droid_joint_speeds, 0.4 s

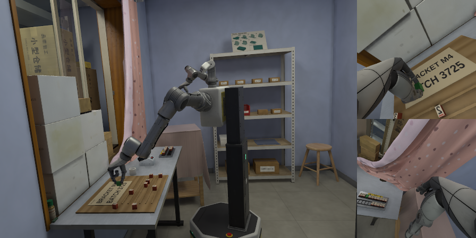R joints 87 90 -42 133 -85 93 -114, 407 -240 484, 0 0 -100, 100 0 0, 104, tips 9 -10 133, 25 112 135, 7 113 135, -11 113 131. L joints -33 101 -24 89 19 2 93, 382 756 93, -2 -4 -100, -93 -36 3, 8, tips 16 -35 134, 17 -68 135, 7 -49 67, -11 -46 60. Torso joints 732. Base. Camera -474 1725 598, 43 -89 -14, -90 -42 -7

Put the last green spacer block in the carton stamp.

[0.00, 0.00, 0.00, 0.00, 0.00, 0.00, 0.00, 0.00, 0.000, 0.000, 0.000, 0.000, 0.000, 0.000, 0.000, 0.000, 0.000, 0.000, 0.000, 0.000, -0.30, 0.01, 0.46, 0.82, -0.13, -0.75, 0.22, 1.00, 0.000, 0.000, 0.000, 0.000, 0.000, 0.000, 0.000, 0.000, 0.000, 0.000, 0.000, 0.000, 0.000, 0.000, 0.000, 0.000]
